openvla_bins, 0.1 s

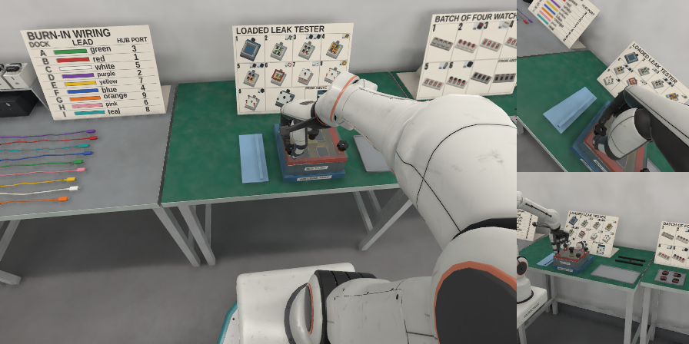R 95 -71 735, -1 60 80, -32 -76 56, 12, tips 20 44 176, 24 91 178, 9 64 89, -14 60 80, -31 59 73. Base. Head -6 54. Camera 673, 0 -59 -81

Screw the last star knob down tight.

129 128 128 128 137 137 0 128 128 128 128 128 128 128 128 128 128 128 128 128 128 128 128 128 128 128 128
